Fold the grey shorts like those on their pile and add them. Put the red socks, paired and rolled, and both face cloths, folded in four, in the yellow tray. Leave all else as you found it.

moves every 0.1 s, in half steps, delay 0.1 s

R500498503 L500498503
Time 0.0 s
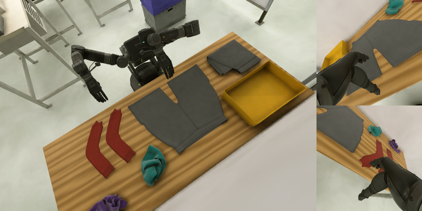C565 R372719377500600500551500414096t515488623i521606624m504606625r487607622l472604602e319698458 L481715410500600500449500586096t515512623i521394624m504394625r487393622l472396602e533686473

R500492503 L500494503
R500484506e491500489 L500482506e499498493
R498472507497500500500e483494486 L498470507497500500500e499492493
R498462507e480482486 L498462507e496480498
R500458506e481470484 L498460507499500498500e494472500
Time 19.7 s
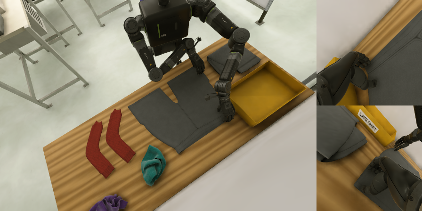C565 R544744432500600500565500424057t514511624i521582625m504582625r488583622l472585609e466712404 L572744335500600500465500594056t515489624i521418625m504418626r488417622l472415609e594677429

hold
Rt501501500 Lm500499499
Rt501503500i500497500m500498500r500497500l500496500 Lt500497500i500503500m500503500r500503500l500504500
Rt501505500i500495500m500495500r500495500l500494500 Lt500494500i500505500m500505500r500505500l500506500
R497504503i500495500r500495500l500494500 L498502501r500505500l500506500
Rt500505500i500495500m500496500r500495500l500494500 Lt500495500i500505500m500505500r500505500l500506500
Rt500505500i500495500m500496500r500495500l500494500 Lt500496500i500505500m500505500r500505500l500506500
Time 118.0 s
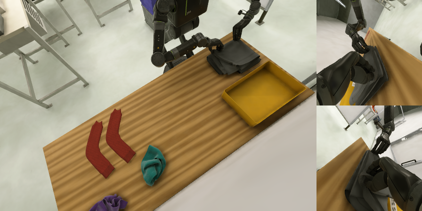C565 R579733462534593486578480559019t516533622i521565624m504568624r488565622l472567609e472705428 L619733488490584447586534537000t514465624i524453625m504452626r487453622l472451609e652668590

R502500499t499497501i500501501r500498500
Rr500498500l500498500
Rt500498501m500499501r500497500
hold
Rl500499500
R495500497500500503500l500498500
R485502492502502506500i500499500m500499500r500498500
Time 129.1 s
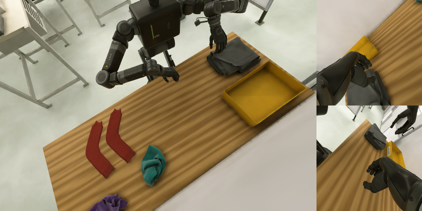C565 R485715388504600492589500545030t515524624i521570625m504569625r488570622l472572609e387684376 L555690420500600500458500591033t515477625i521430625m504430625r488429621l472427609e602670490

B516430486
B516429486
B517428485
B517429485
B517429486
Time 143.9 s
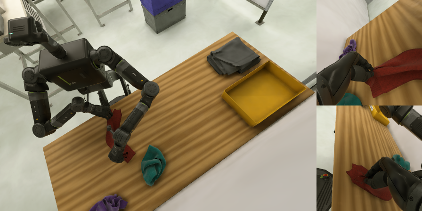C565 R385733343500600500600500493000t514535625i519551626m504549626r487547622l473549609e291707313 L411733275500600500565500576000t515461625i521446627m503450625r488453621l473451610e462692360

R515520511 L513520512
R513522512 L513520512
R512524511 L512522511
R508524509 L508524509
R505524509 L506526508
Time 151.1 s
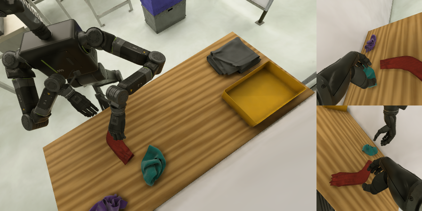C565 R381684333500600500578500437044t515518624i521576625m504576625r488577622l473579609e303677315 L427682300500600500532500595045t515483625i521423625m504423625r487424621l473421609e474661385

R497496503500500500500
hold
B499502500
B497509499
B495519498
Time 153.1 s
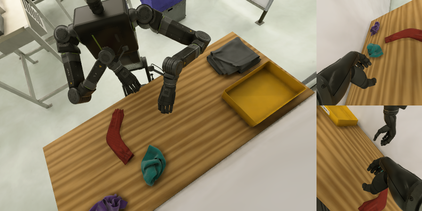C565 R442684367500600500576500434044t515518624i521576625m504576625r488577622l473579609e362677351 L487681332500600500536500593045t515483625i521423625m504423625r487424621l473421609e535661414

hold
hold
hold
hold
hold
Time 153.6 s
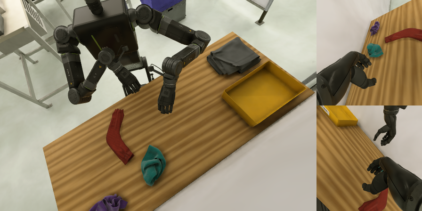C565 R441684367500600500576500434044t515518624i521576625m504576625r488577622l473579609e362676351 L486681331500600500536500593045t515483625i521423625m504423625r487424621l473421609e536661414

hold
hold
hold
hold
R471518485500514500500t500496500i500503500m500504500r500504500l500503500e460484487
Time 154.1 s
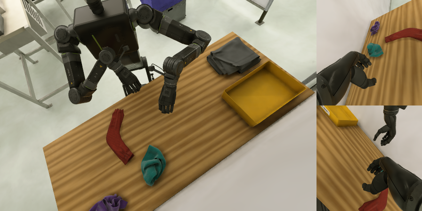C565 R440684366500600500575500434044t515518624i521577625m504576625r488577622l473579609e362676351 L486681331500600500536500593045t515483625i521423625m504423625r487424621l473421609e536661414

R444538469500528500500t500490500i500509500m500509500r500509500l500509500e422472480
R429546460500534500500i500509500m500509500r500509500l501506501e414488492
R431548462500532500500r500506500e425512511
R436550465500532500500l500501500e433522520
R442552468500534500500t500499500l499502500
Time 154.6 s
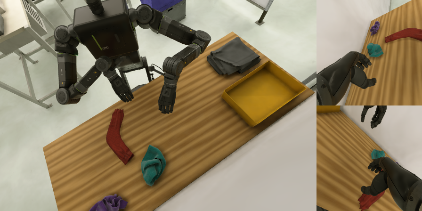C565 R424696357500600500554500416063t515508624i521586625m504586625r488586622l473586610e341676351 L486681331500600500536500593045t515483625i521423625m504423625r487424621l473421609e536661414

R446552470500534500500
R446554470500532500500l500501500
R447556472498532501500
R450556475497532500500
R448558482496534498500l500501500
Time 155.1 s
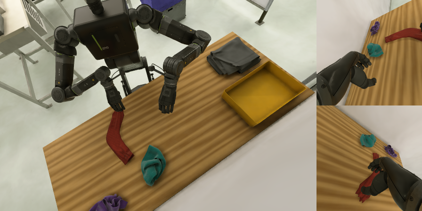C565 R409713348500600499522499403064t515507624i521586625m504586625r488586622l472589609e328682360 L486681332500600500536500593045t515483625i521423625m504423625r487424621l473421609e536661415

R447558493494532500500e462518532
R444560503496532501500e466518534
R444562505496532501500e467524541
R444564511494534500500e469532553
R448560516494530500500 L498498501
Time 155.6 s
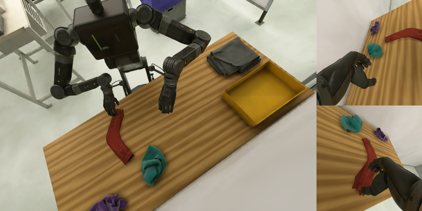C565 R396729348500600495495495400064t515507624i521586625m504586625r488586622l472588609e318689371 L486681332500600500536500593045t515483625i521423625m504423625r487424621l473421609e536661415

R468538512497518500500
R488512505
hold
hold
hold
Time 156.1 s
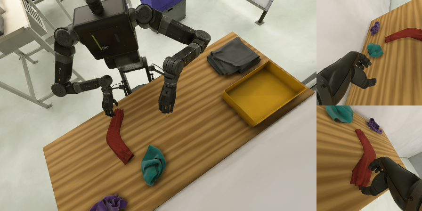C565 R392734350499600494487494401064t515507624i521586625m504586625r488586622l472588609e316691375 L486681332500600500536500593045t515483625i521423625m504423625r487424621l473421609e536661415

R500508500
R500520503
R500526503
R500526503
R500524503
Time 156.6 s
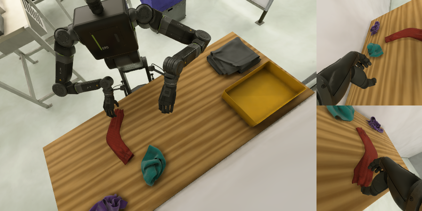C565 R392740350499600494487494401064t515507624i521586625m504586625r488586622l472588609e316692376 L486681332500600500536500593045t515483625i521423625m504423625r487424621l473421609e536661415

R501524504
R500524503
R500522503
R500512503
hold
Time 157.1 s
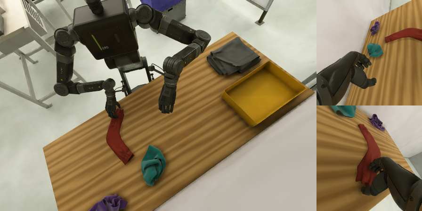C565 R392744351499600494487494401063t514508624i521586625m504586625r488586622l472588609e317693378 L486681332500600500536500593045t515483625i521423625m504423625r487424621l473421609e536661415

R498504501
hold
Rt501503500i500497500m500497500r500497500l500499500
R497504500t501506500i500495500m500495500r500495500l500497500
R497504497i500495500r500495500l500498500
R496504493i500495500m500495500r500495500l499501499
R497504490496502501500i500495500m500495500r500495500l499503498
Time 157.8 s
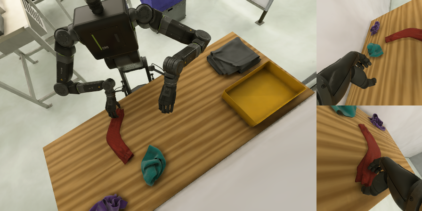C565 R392744350500600495487495401058t514509624i521582625m504582625r488582622l473582611e316693378 L486681332500600500536500593045t515483625i521423625m504423625r487424621l473421609e536661415

R496504493t500506500i500495500r500495500l499504498
R496504493i500495500m500496500r500495500l499508498e500496494
R495504491i500495500m500496500r500495500e499496493
R495504491496500501500t501506500i500495500m500496500r500495500
R496504493t501506500i500495500m500496500r500495500
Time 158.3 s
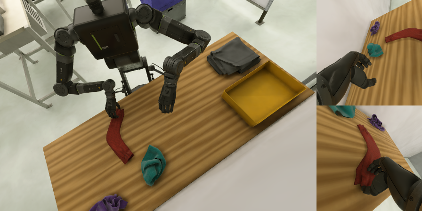C565 R392744349500600493486493401050t514510624i521574625m504575625r488574622l472589609e317693377 L486681332500600500536500593045t515483625i521423625m504423625r487424621l473421609e536661415

R495506491496500501500i500495500m500496500r500495500
R495506491496500501500t501507500i500495500m500496500r500495500
R494506490494500502500i500495500m500496500r500495500
R494506490494502502500i500495500m500496500r500495500
R495506491494502502500i500495500m500496500r500495500
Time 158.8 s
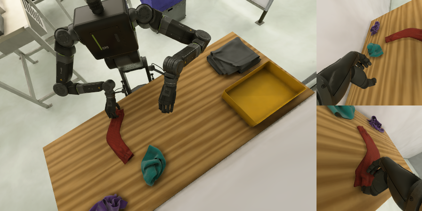C565 R392744347499600491487491401043t515510624i521566625m504568625r488565622l472590609e317693377 L486681332500600500536500593045t515483625i521423625m504423625r487424621l473421609e536661415

R495508491493500501500i500495500m500496500r500495500
R494508490491500502500i500495500m500496501r500495500
R494508490491502502500i500495500m500496501r500495500
R494510490490502503500i500494500m500496500r500495500
R494510490488500502500i500494500m500494500r500495500
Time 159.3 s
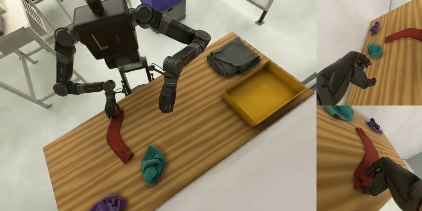C565 R392743346499599487486487402038t514509624i521560626m504563626r488558622l472590609e317693377 L486681332500600500536500593045t515483625i521423625m504423625r487424621l473421609e536661415

R494512490490500503500i500494500m500494500r500495500
R494514490t501505501i500494500m500495500r500495500
R492514488t501505500i500494499m500494499r500495500
R492516488i500493498m500494499r500495500
R494516490t501506500m500495500r500495500
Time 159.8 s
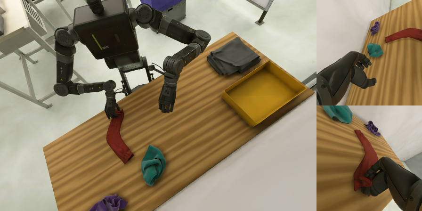C565 R392743344498599484487483402031t514505624i521549625m504553625r488550622l472590609e317693377 L486681332500600500536500593045t515483625i521423625m504423625r487424621l473421609e536661415

Rm500496500
Rm500496500
Rt501511500i500501500m500500499
Rt502520499i500497499m500498499
Rt502528497i499493497m500497498
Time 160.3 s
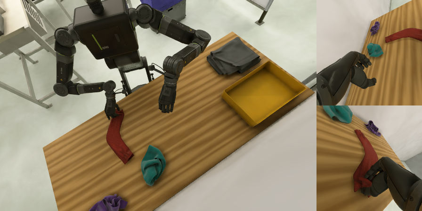C565 R392743344498599484487484402027t514506624i521547624m504549624r488546622l472590609e317693377 L486681332500600500536500593045t515483625i521423625m504423625r487424621l473421609e536661415

Rt503529497i499491497m501495498
Rt502523497i499492497m501494499
R496508498496500501500
Rt501515497m500495499
Rt501516496
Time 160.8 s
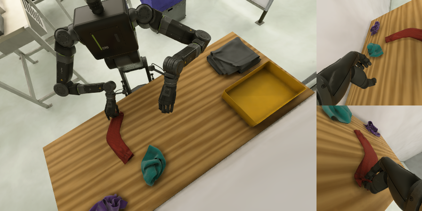C565 R392744343498598482487482403003t515525623i520542623m505545624r488546622l472590609e317693377 L486681332500600500536500593045t515483625i521423625m504423625r487424621l473421609e536661415

hold
R495504497503500500500t501517496
R494494492513500500500
R494484490519500497500t501517496
R497476490521500497500t501518496
R499474493521500497500e496480480
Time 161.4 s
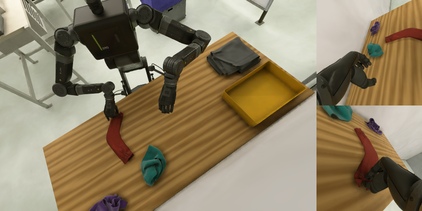C565 R391742342499600492487492401003t515526624i520542623m504545625r488546622l472590609e315690375 L486681332500600500536500593045t515483625i521423625m504423625r487424621l473421609e536661415

R499474493521500497500e496478480
R498476494521500497500e496482483
R496474493521500497500
R498480494516500497500
R497490497509500498500t502517495
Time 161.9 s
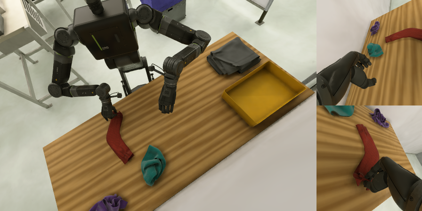C565 R391735341501599512487512402002t515527624i520543623m504545625r488546622l472590609e315686370 L486681332500600500536500593045t515483625i521423625m504423625r487424621l473421609e536661415

hold
R498498501
hold
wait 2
R498494494510500499500
R497490487521500497500
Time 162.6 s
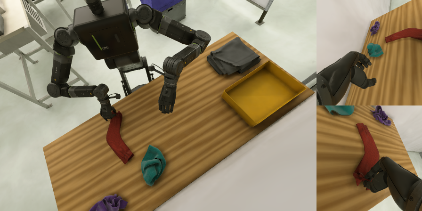C565 R391735340502599517487517402002t515527624i520543623m504545625r488546622l472590609e314685370 L486681332500600500536500593045t515483625i521423625m504423625r487424621l473421609e536661415

R497488484526500496500
R495488485526500496500
R497488484526500496500
R497492487526500496500
R497494487526500496500
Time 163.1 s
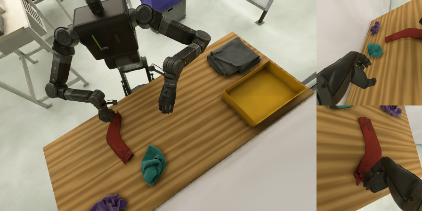C565 R390732337505591540488541409002t515527624i520543623m504545625r488546622l472590609e316682366 L486681331500600500536500593045t515483625i521423625m504423625r487424621l473421609e536661415

R495494485526500496500
R497496487526500496500
R497498487526500496500
R497500487526500496500
R497502487526500496500
